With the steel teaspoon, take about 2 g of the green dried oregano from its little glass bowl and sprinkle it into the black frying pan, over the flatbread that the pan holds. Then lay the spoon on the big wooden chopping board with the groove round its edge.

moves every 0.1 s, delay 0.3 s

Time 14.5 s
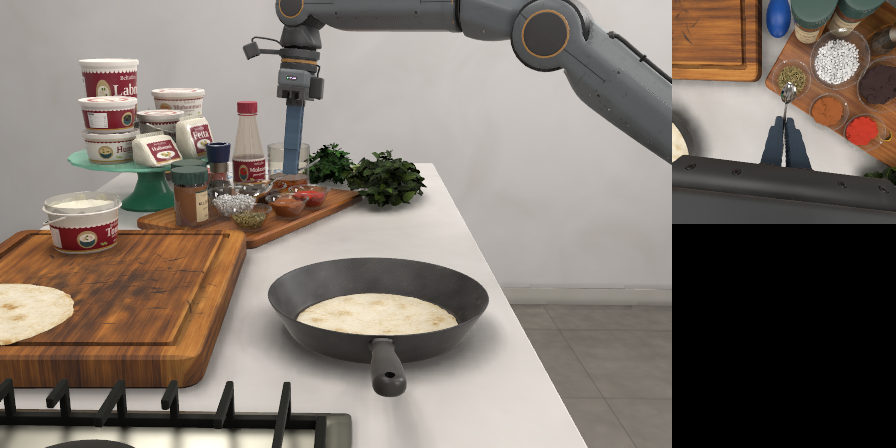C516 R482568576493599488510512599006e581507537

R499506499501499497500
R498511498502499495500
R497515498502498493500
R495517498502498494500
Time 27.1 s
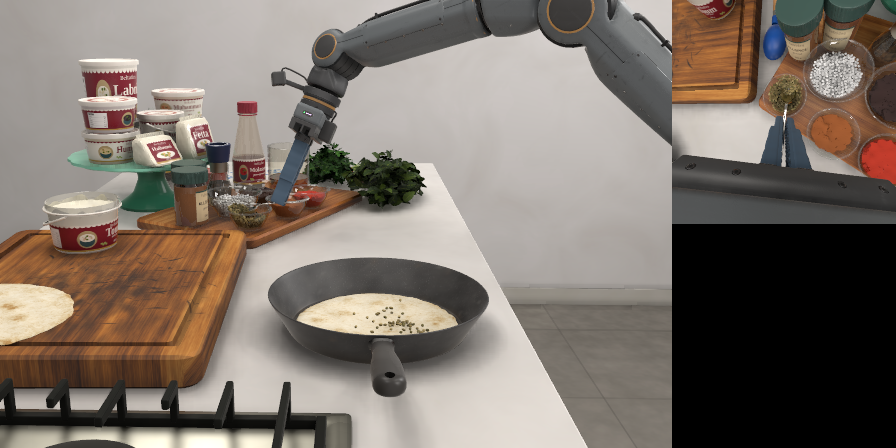C516 R476582577460589478509527596006e591498539

R512491488500497514500
R517490481500493512500
R521492471500488508500
R526496461500484504500
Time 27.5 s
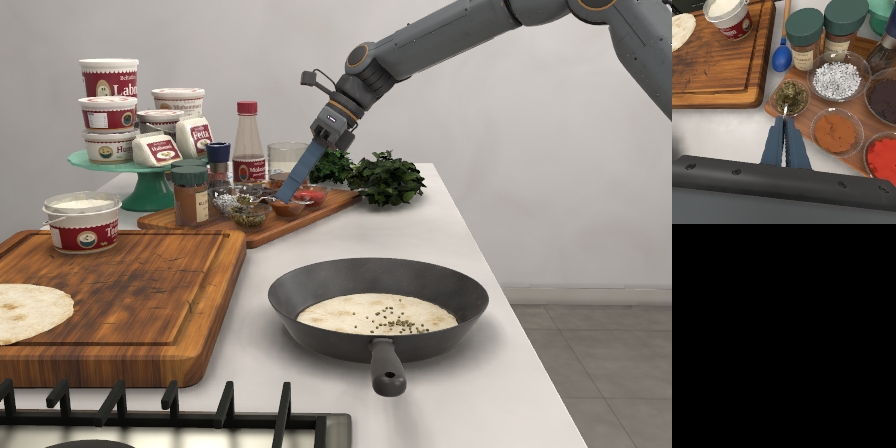C516 R479580575442578476502530595006e601490537

R527498454500481501500
R527498452499480499500
R526499452499480499500
R526499453500481499500
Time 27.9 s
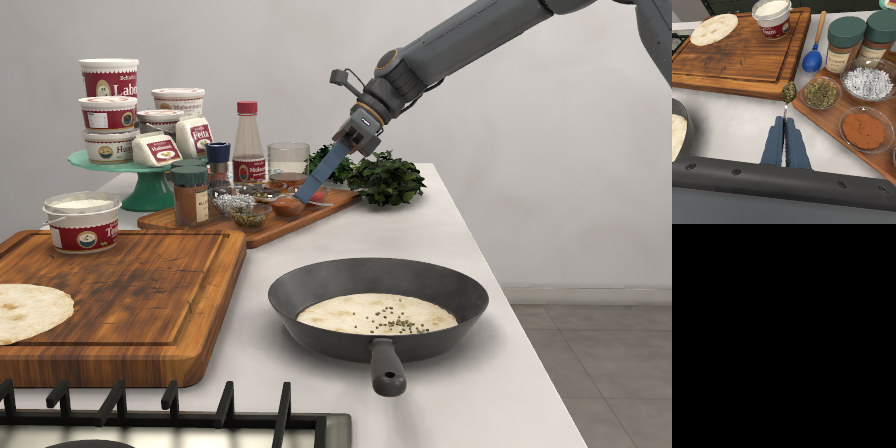C516 R489577562439572466481529594006e609483532

R525499452500481499500
R524498451500480499500
R524500451499480499500
R524500452500480499500
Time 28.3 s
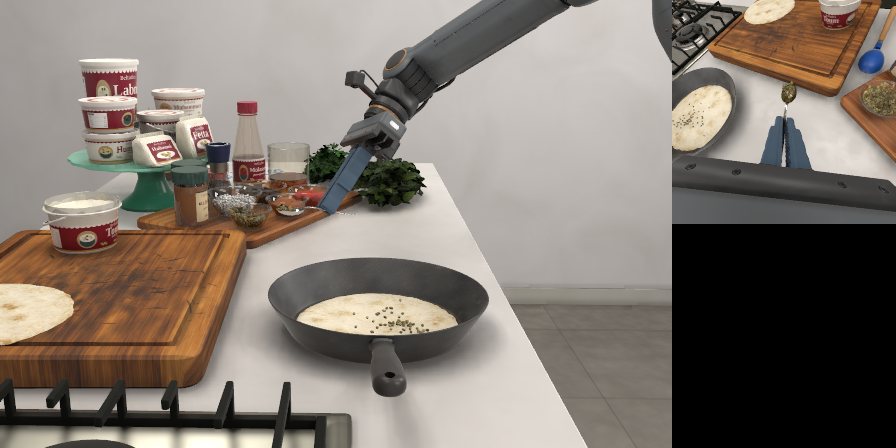C516 R500576541451572450456529585006e614479527

R523501455500481499500
R521501458501483498500
R518502465501486498500
R515502473501489498500
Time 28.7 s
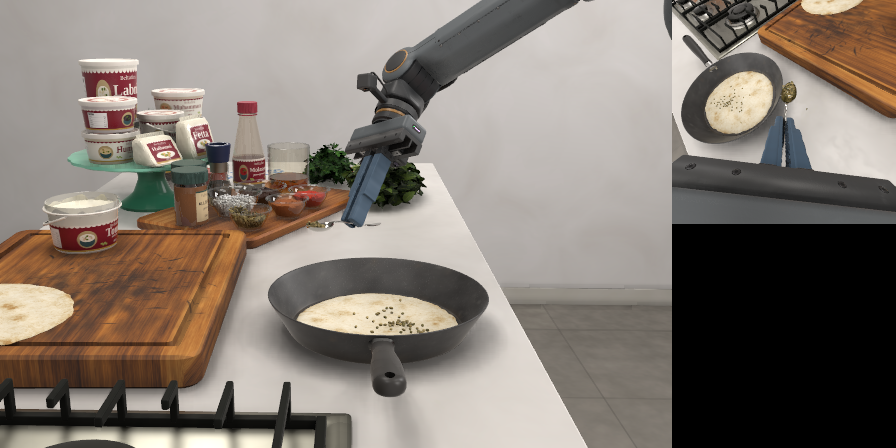C516 R510576521468572439434529569006e616477522

R510502483500492499500
R507501489500495499500
R503501495
hold
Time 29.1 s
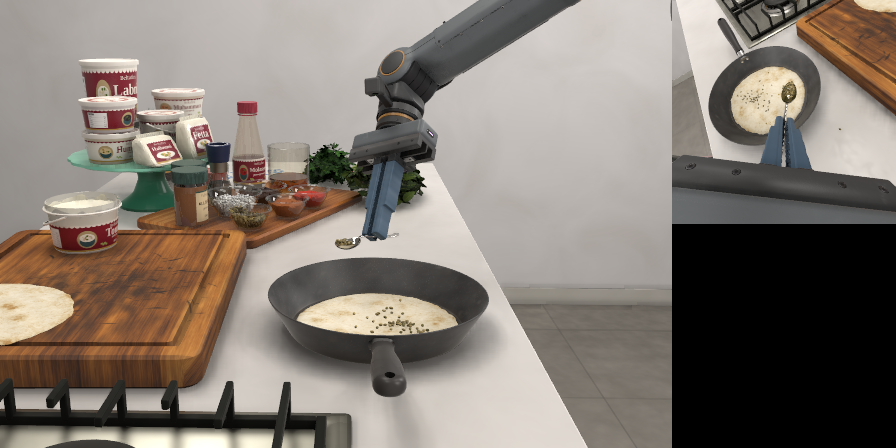C516 R517577507481574435423530556006e616476517

hold
hold
hold
R500499500502500500500
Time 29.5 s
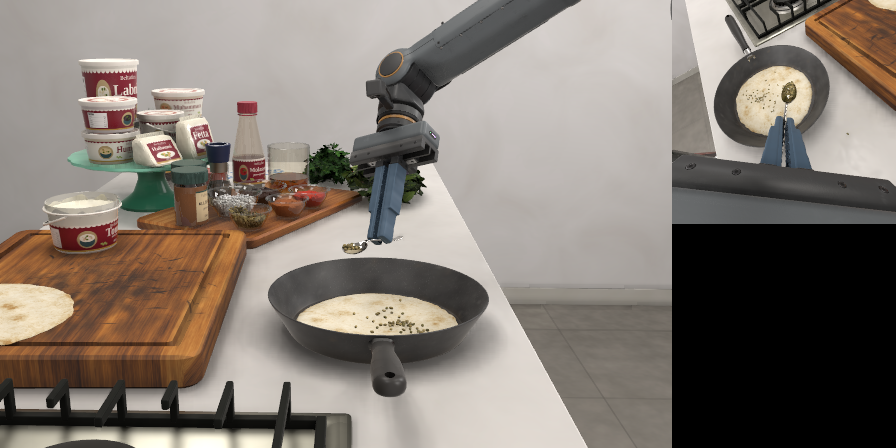C516 R518577505484574435421530554006e616476516

R500499499505500499500
R500498498508499497500
R500497498512499495500
R500496498515499494500
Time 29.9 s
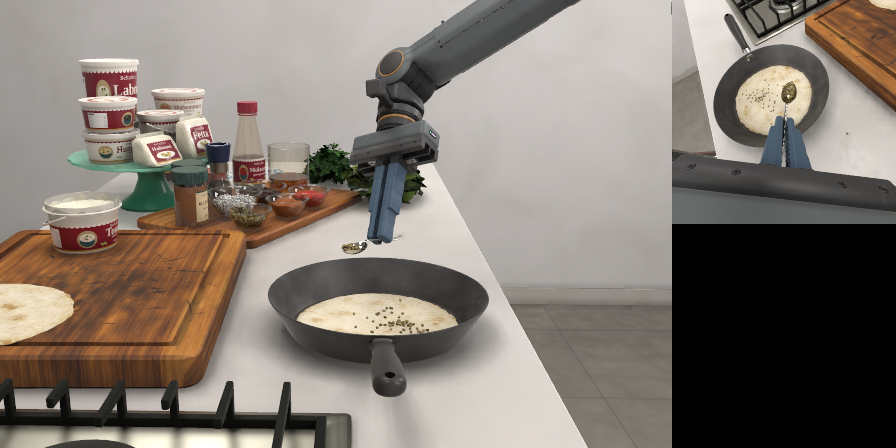C516 R518577505484575436421529554006e616475516

R500496497517499494500
R500496496518498494500
R500496494518498493500
R499497493518498493500
